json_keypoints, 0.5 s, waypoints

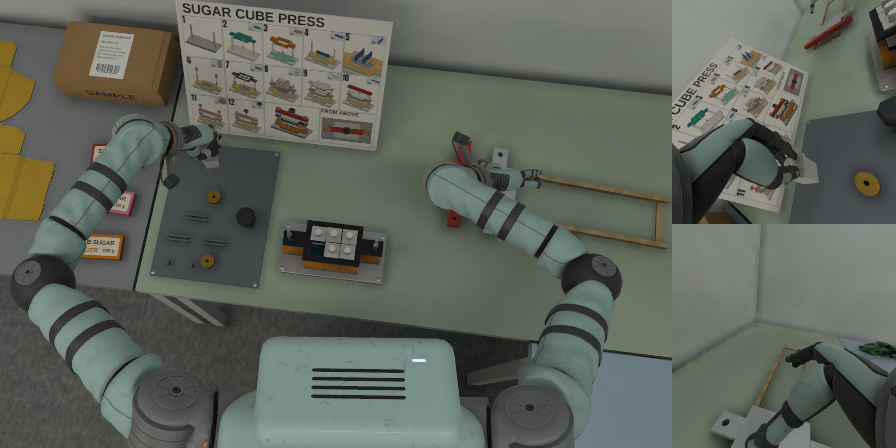R 556 -305 119, 56 -30 -77, -27 -95 17, 81, tips 12 -17 100, 17 93 103, 3 96 102. L 568 303 109, 0 0 -100, -67 74 0, 6, tips 12 -29 104, 20 -47 105, 5 -49 105. Base. Camera 83 21 1234, 29 1 -96, 4 -100 0
{"right": {"points": [487.8, -269.3, 211.7, 569.4, -257.5, 111.0, 541.8, -352.8, 127.7], "thumb": [12.2, -16.6, 100.0], "index": [17.3, 93.1, 102.5], "middle": [2.9, 95.5, 101.7]}, "left": {"points": [567.6, 302.4, 228.7, 559.1, 312.7, 108.7, 576.8, 293.3, 108.7], "thumb": [12.2, -29.5, 104.2], "index": [20.3, -47.2, 105.4], "middle": [5.3, -49.4, 104.8]}, "base": [0.0, 0.0, 0.000]}

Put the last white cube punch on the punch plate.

{"right": {"points": [487.8, -269.7, 211.5, 569.3, -257.8, 110.8, 541.8, -353.1, 127.5], "thumb": [12.3, -16.6, 100.0], "index": [17.4, 96.3, 100.8], "middle": [3.0, 95.6, 101.7]}, "left": {"points": [469.9, 149.6, 275.4, 464.7, 158.2, 155.4, 474.4, 140.7, 155.4], "thumb": [14.1, -40.4, 101.2], "index": [18.8, -41.3, 103.3], "middle": [5.1, -44.6, 102.9]}, "base": [0.2, -0.2, 0.000]}
